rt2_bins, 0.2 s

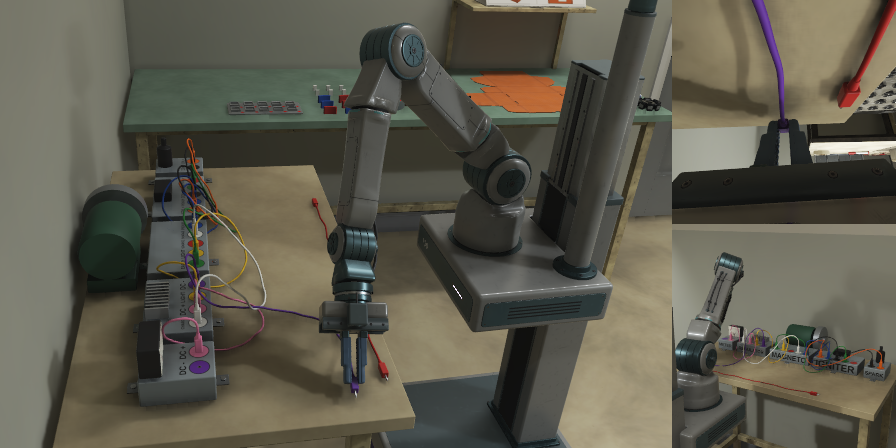R 456 380 829, 12 72 -69, -99 10 -6, 11. Base. Camera 715 1209 1580, -22 -85 -48, -97 22 5

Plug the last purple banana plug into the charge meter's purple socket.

0 126 120 149 110 114 146 255 128 128 128
